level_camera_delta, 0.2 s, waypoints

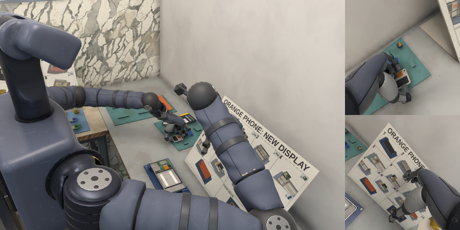R 148 512 648, 0 100 0, 78 0 63, 96, tips 15 -12 123, 21 106 124, 4 106 125, -13 107 122, -28 104 102. L 37 742 956, 6 99 -12, -91 0 -41, 25, tips 16 -19 106, 16 -74 108, 6 -44 74, -10 -40 66, -22 -39 59. Base. Camera 749, 1 54 84, 100 -2 0

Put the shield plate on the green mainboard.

L500500500500500500499t500499500i500501500m500500497r500500498l501499499 B500500500
